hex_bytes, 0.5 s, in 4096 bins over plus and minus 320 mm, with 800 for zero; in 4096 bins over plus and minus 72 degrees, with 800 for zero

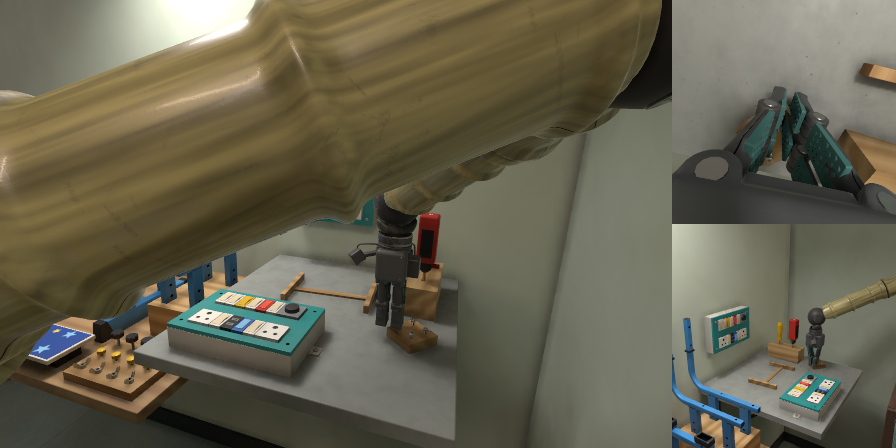R 116 351 638, 0 100 0, 32 0 95, 8. Base. Camera 394, 1 25 97, 100 -3 0

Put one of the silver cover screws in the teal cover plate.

9627E36A07FD8068A6F3C800800800
